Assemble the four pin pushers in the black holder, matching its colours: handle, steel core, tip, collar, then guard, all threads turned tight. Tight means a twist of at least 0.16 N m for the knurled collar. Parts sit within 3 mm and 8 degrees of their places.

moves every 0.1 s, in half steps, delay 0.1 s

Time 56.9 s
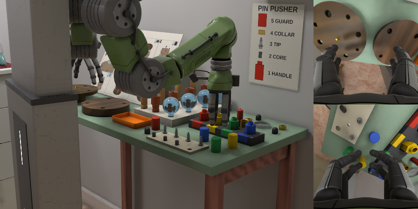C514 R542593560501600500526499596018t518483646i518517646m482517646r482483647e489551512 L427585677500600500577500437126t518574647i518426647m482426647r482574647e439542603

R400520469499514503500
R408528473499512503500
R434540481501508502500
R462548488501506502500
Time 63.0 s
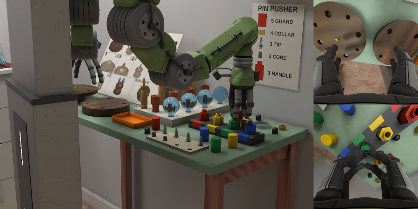C514 R563594582500600500493500600011t518487647i518514647m482505645r482488645e509550531 L427585677500600500577500437126t518574647i518426647m482426647r482574647e439543604

R490484495500508500500t500496500i500503500m500510501r500496501
R470480487500510500500i500501500m500509501
R448484480500510500500m500505501r500498501
R424496471500514500500m500503501e447504457 Le500502500
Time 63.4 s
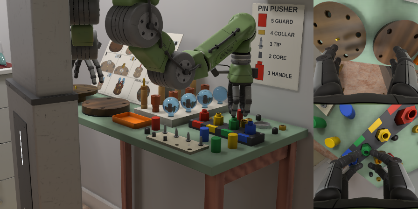C514 R560591581500600500497500600019t518483647i518518647m482514646r482484646e507550529 L427585677500600500578500437126t518574647i518426647m482426647r482574647e439543604

R410508466500520500500
R402516462500524500500
R398520462501526502500
R398520464501526502500
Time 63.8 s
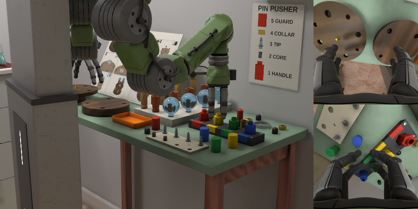C514 R542592574501600500512500599019t518483647i518517647m482517646r482483647e494552517 L427585677500600500578500437126t518574647i518426647m482426647r482574647e439543604

R400520463499526503500
R403524464499524503500
R410528468501520502500
R432536475501514502500
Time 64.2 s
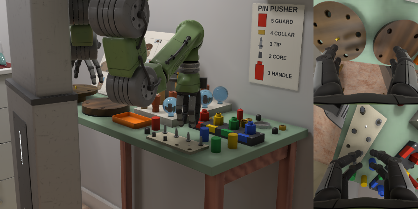C514 R520596566501600500530500595019t518483647i518517647m482517646r482483647e484555501 L427585677500600500577500437126t518574647i518426647m482426647r482574647e439543604

R456540484501510502500
R480534492
R493526498
R500514500
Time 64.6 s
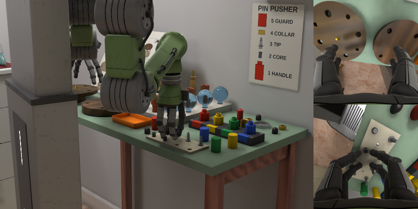C514 R509604563501600500538499593019t518483647i518517647m482517647r482483647e482556492 L427585677500600500577500437126t518574647i518426647m482426647r482574647e439543604

hold
hold
hold
R499502498t500505500i500495500m500495500r500505500
R499504498
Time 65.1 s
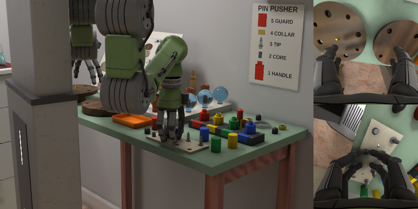C514 R509606563500600501538499593019t518483647i518517647m482517647r482483647e482556491 L427585677500600500577500437126t518574647i518426647m482426647r482574647e439543604

Rt500505500i500495500m500495500r500505500
Rt500505500i500495500m500495500r500505500
Rt500503500i500497500m500495500r500505500
Rt500500499i500499500m500495500r500505500
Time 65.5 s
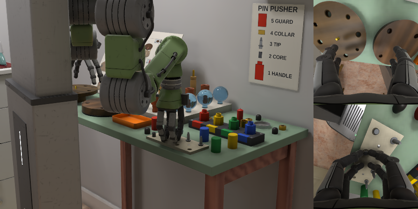C514 R509606563500600501538499593009t518488647i518513647m482511647r482489647e482556491 L427585677500600500577500437126t518574647i518426647m482426647r482574647e439543604

Rm500495500r500505500
R499502498t500505498i500494498m500497498r500503498
Rt500509497i500490496m500493496r500507496
Rt500512496i500485494m500489494r500511494
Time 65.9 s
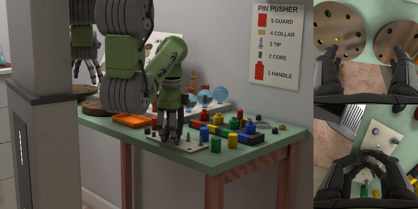C514 R509606563500600501538499593009t518488646i518513647m482507647r482493647e482556491 L427585677500600500577500437126t518574647i518426647m482426647r482574647e439543604

R499500498t500510496i500484493
R499492498m500489495r500511495
R503482501
R511470507498496501500
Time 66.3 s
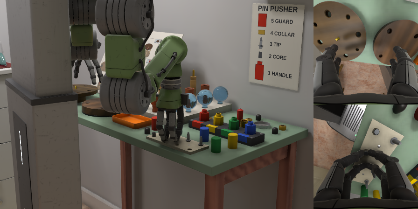C514 R509606563500600501538499593006t518490646i518512647m482506645r482494645e482556491 L427585677500600500577500437126t518574647i518426647m482426647r482574647e439543604

R522460514498490501500
R544458529500484500500
R562462544500478500500
R575468552499474498500
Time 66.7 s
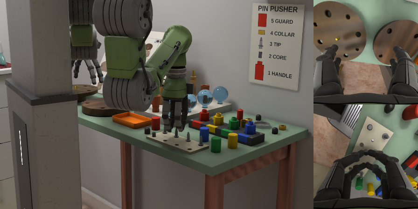C514 R514598566500600500531500595006t518490646i518512647m482506645r482494645e484556499 L427585677500600500577500437126t518574647i518426647m482426647r482574647e439543604

R581474554499472498500
R581478556500470500500
R581480556500468500500
R581484554501470497500
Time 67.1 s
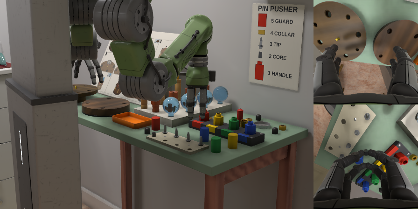C514 R531592578499600500511500599006t518490646i518512647m482506645r482494645e493553517 L427585677500600500577500437126t518574647i518426647m482426647r482574647e439543604

R575486552501474497500
R565492545502480499500
R551498535502484499500
R531504521
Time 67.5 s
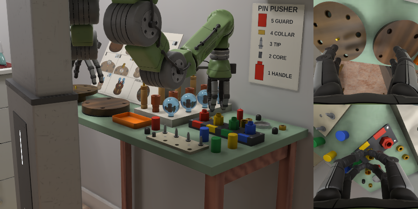C514 R548589590499600499491500600006t518490646i518512647m482506645r482494645e504549531 L427585677500600500577500437126t518574647i518426647m482426647r482574647e439543604

R513508508501496497500
R504506501
hold
hold
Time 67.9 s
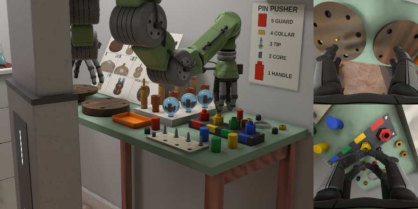C514 R553591593500600500487500599006t518490646i518512647m482506645r482494645e507549535 L427585677500600500577500437126t518574647i518426647m482426647r482574647e439543604

hold
hold
R499502498
hold
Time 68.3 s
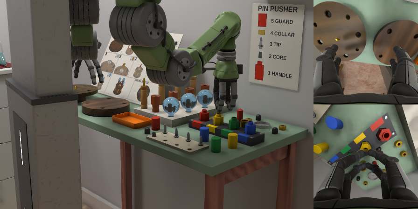C514 R553591593500600500487500599006t518490646i518512647m482506645r482494645e507549535 L427585677500600500577500437126t518574647i518426647m482426647r482574647e439543604

R499504496
R499506496
R499508498
R499508498
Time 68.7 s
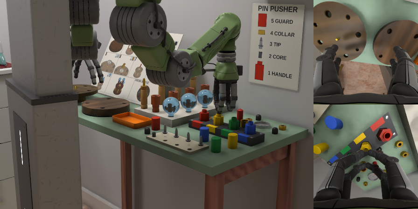C514 R553592593500600500487500599006t518490646i518512647m482506645r482494645e507550535 L427585677500600500577500437126t518574647i518426647m482426647r482574647e439543604

R499506498
R499506498
hold
hold
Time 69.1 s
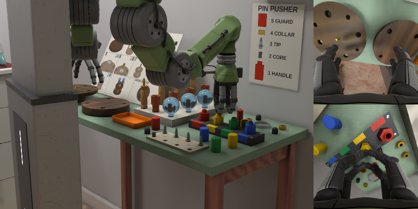C514 R553594593500600500487500599006t518490646i518512647m482506645r482494645e507550534 L427585677500600500577500437126t518574647i518426647m482426647r482574647e439543604

R499500498500496500500t500507497i500488495m500492496r500508496
R499500498500494500500t500502499i500496499m500497499r500503499
Rt500499500i500501500m500501500r500499500
Rt500499500m500501500r500499500
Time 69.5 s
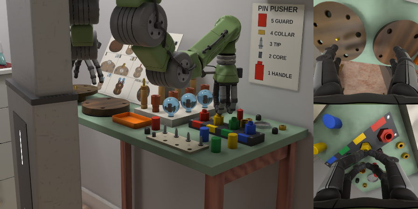C514 R553594593500600500484500599007t518490646i518512647m482506645r482494646e507550535 L427585677500600500577500437126t518574647i518426647m482426647r482574647e439543604

Rt500498500i500502500m500502500r500498500
R497496497t500498500i500502500m500502500r500498500
R494490496500504500500t500494500i500506500m500507500r500493500
R489486493500508500500i500504499m500508500r500492500
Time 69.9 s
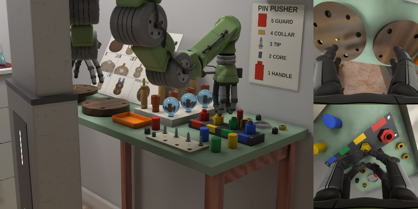C514 R553594593500600500484500599011t518488646i518515647m482508646r482492646e507550534 L427585677500600500577500437126t518574647i518426647m482426647r482574647e439543604

R471488485500510500500t500497500i500501500m500507501r500493501
R447492476500512500500i500499500
R425498467500518500500
R410504462500524500500m500501500
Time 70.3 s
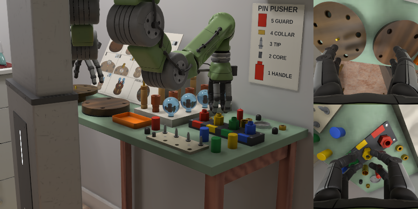C514 R546591591500600500491500600019t518483647i518518647m482516646r482484646e503551531 L427585677500600500577500437126t518574647i518426647m482426647r482574647e439543604

R403508458501528502500
R401510459501530502500
R401512459501532502500
R402514456499532503500
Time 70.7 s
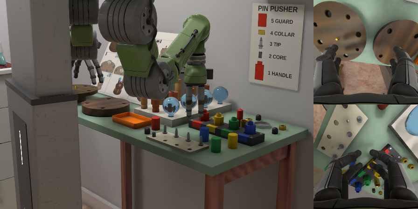C514 R526593582501600500512499599018t518483647i518517647m482517646r482484647e492555517 L427585677500600500577500437126t518574647i518426647m482426647r482574647e439543604

R405520459499528503500e480504431
R413530465501524502500
R438542473501518502500
R465546485499512503500
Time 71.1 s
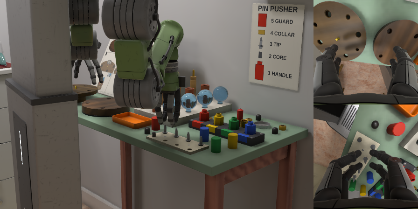C514 R505597574501600500532499595018t518483647i518517647m482517646r482484647e488556502 L427585677500600500577500437126t518574647i518426647m482426647r482574647e439543604

R485540493
R497528497500502500500
R500512500
hold
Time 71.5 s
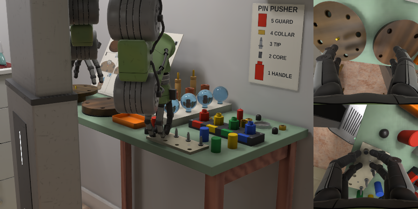C514 R501605572500600500538500593018t518483647i518517647m482517646r482484647e488558498 L427585677500600500577500437126t518574647i518426647m482426647r482574647e439543604

R499500498
hold
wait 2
R499502498t500505500i500495500m500495500r500505500
R499504498
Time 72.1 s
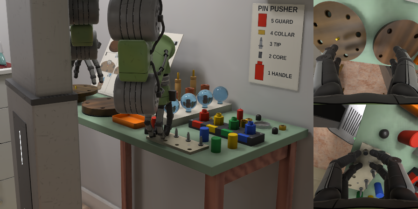C514 R501606572500600500538500593018t518483647i518517647m482517646r482484647e488558498 L427585677500600500577500437126t518574647i518426647m482426647r482574647e439543604

Rt500505500i500494500m500495500r500505500
Rt500505500i500495500m500495500r500505500
Rt500501500i500497500m500495500r500505500
Ri500500499m500495500r500505500
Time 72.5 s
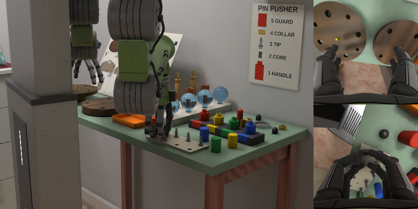C514 R500606572500600500538500593008t518488647i518513647m482510647r482490647e488558498 L427585677500600500577500437126t518574647i518426647m482426647r482574647e439543604

Ri500500499m500495500r500505500
Rt500504499i500495499m500498499r500503499
Rt500507497i500489496m500494496r500507496
Rt500510496i500485494m500489494r500511494
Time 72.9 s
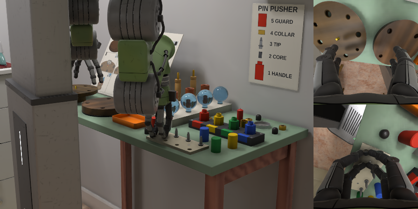C514 R500606572500600500538500593008t518489647i518513647m482507647r482494647e488558497 L427585677500600500577500437126t518574647i518426647m482426647r482574647e439543604

R499500498t500510496i500485494m500488494r500512494
R499492498m500489495
R503482501t500508497i500488495m500491496r500509496
R511468507500494500500t500505498i500492497m500495498r500505498
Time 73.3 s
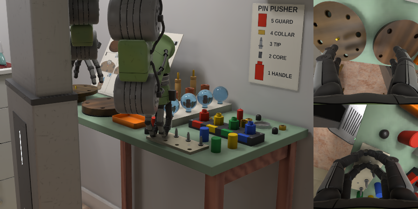C514 R500605572500600500538500593006t518489647i518511647m482506645r482495646e488558498 L427585677500600500577500437126t518574647i518426647m482426647r482574647e439543604

R522458515501488502500i500493498m500496499r500503499
R543458532500482500500t500505498
R561462548500476500500r500504498
R571468558500470500500m500496498
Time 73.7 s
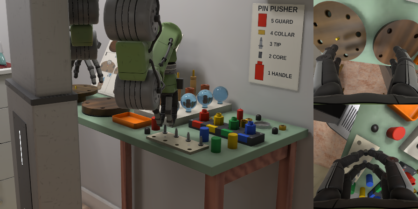C514 R507597577500600500528500596007t518489647i518512647m482507646r482494646e488557504 L427585677500600500577500437126t518574647i518426647m482426647r482574647e439543604

R576474558499466498500
R576480558499464498500i500491497m500495498r500505498
R576482558502464499500t500506498i500489496m500493497r500507497
R576484558502466499500t500507497i500488495m500492496r500508496
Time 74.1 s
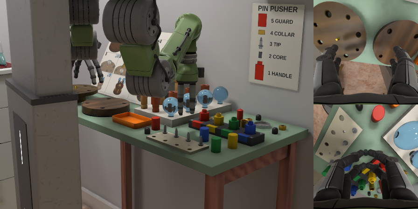C514 R524592591499600499502501600007t518489647i518512647m482507646r482494646e494554522 L427585677500600500577500437126t518574647i518426647m482426647r482574647e439543604

R572486555501470497500t500509497i500487495m500491496r500509496
R561490548501476497500t500510496i500486494m500490495r500511495
R549498538502482499500m500489495
R531506523502488499500
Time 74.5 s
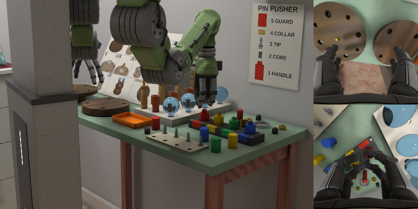C514 R539589602500600499482501598006t518489647i518511647m482506645r482495646e503549537 L427585677500600500577500437126t518574647i518426647m482426647r482574647e439543604

R514508510
R503504501t500508496i500488495m500491496r500509496
Rt500505498i500492497m500495498r500505498
R499498498t500504498i500493497m500497498r500503498
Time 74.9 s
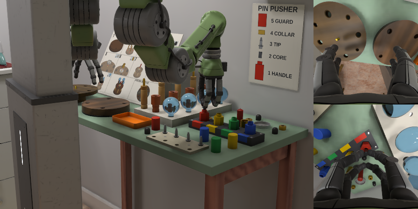C514 R542591605500600500478500598006t518489647i518511647m482506645r482495646e506549540 L427585677500600500577500437126t518574647i518426647m482426647r482574647e439543604

hold
Rr500504498
R499502498m500496499
hold
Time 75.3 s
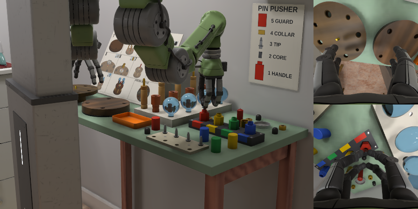C514 R542591605500600500478500598007t518489647i518511647m482507645r482494645e506549540 L427585677500600500577500437126t518574647i518426647m482426647r482574647e439543604

R499504496
R499506496
R499508498
R499508498
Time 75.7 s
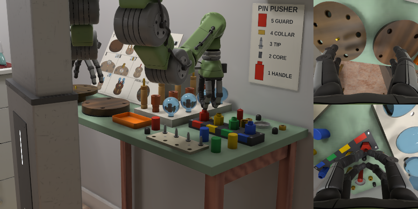C514 R542592605500600500478500598007t518489647i518511647m482507646r482494646e506549540 L427585677500600500578500437126t518574647i518426647m482426647r482574647e439543604

R499506498
R499506498
hold
hold
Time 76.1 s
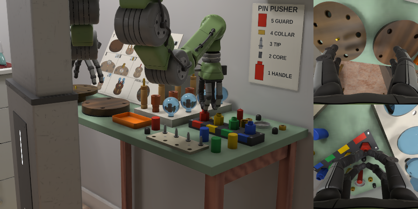C514 R542594605500600500478500598007t518488647i518511647m482507646r482494646e506550540 L427585677500600500577500437126t518574647i518426647m482426647r482574647e439543604

R499500496500496500500i500495498
R499500498500494500500t500502500i500498500m500499500r500501500
R499500498500496500500t500499500i500501500m500501500r500499500
Rt500498500i500501500m500501500r500499500
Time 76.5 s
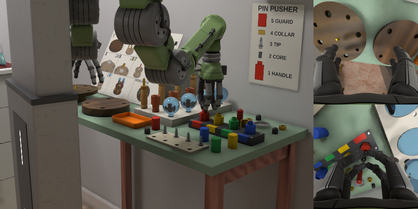C514 R542594605500600500476500597008t518488647i518512647m482507646r482493646e506550540 L427585677500600500577500437126t518574647i518426647m482426647r482574647e439543604

Rt500498500i500502500m500502500r500498500
R499498496t500497500i500503500m500503500r500497500
R497492492500502500500t500495500i500506500m500507500r500493500
R491486486500506500500t500497499i500506500m500507500r500492500
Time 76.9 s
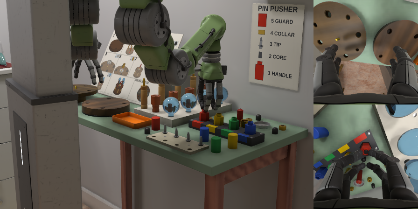C514 R542594605500600500476500597013t518485647i518514647m482510646r482491646e506550540 L427585677500600500577500437126t518574647i518426647m482426647r482574647e439543604

R479486469i500503500m500506501
R463492449i500500499r500496501
R448500431i500499500
R441504421m500501500
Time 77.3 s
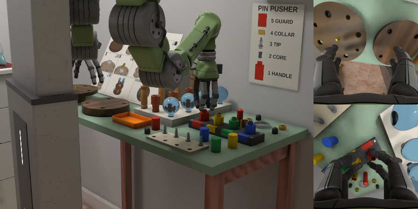C514 R536592597500600500478500598019t518483646i518518646m482516647r482484646e502551534 L427585677500600500577500437126t518574647i518426647m482426647r482574647e439543604

R439510416
R439516417
R446524430
R457530443
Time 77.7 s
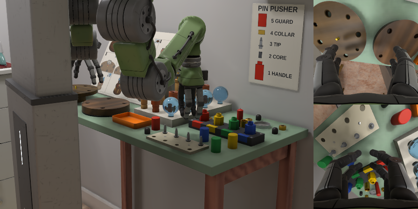C514 R523594580500600501478500598019t518483646i518517647m482517647r482483647e492554515 L427585677500600500577500437126t518574647i518426647m482426647r482574647e439543604

R475538464
R488544485
R496538495500500500500
R499526498
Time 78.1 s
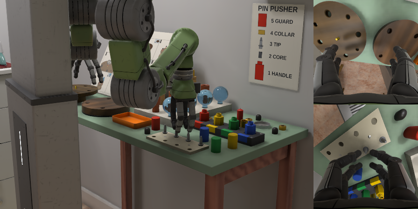C514 R518603573500600500478500598019t518483646i518517647m482517647r482483647e487556505 L427585677500600500577500437126t518574647i518426647m482426647r482574647e439543604

R500514500
hold
hold
hold
R501500497t500504500i500495500m500495500r500505500
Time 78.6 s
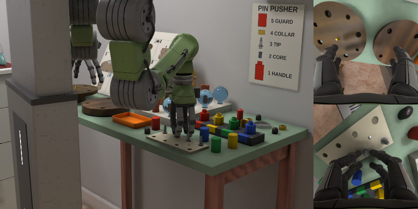C514 R518605573500600500478500598019t518483646i518517647m482517647r482483647e487557505 L427585677500600500577500437126t518574647i518426647m482426647r482574647e439543604

R501502497
R499502498t500504501i500495500m500495500r500505500
Rt500504501i500495500m500495500r500506500
Rt500505500i500495500m500495500r500505500
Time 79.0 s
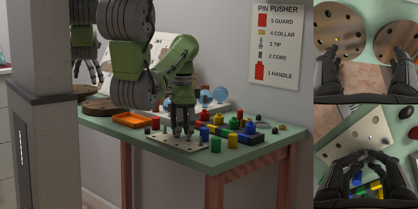C514 R518606573500600500478500598008t518488647i518512647m482511647r482489647e486557504 L427585677500600500577500437126t518574647i518426647m482426647r482574647e439543604

Rt500506500i500498500m500495500r500506500
Rt500501500i500500499m500494500r500505500
Rt500504498i500493497m500496498r500504498
Rt500507496i500487494m500492495r500508495
